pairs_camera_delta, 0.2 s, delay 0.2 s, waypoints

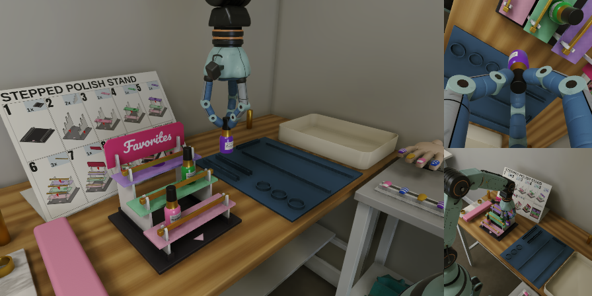R 11 -59 590, 0 92 40, -68 -29 67, 12, tips 0 -14 146, 12 8 146, -12 7 145. Base. Camera 393, 1 -92 -40

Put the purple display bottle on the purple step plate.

position x=-86 y=-43 z=-37 rotation rx=-0.3 ry=+0.9 rz=+0.9 grip=-12 thumb thumb_x=+0 thumb_y=+17 thumb_z=-10 index index_x=-22 index_y=-13 index_z=-15 middle middle_x=+21 middle_y=-12 middle_z=-15 | base forward=+0 left=+0 turn_left=+0.0
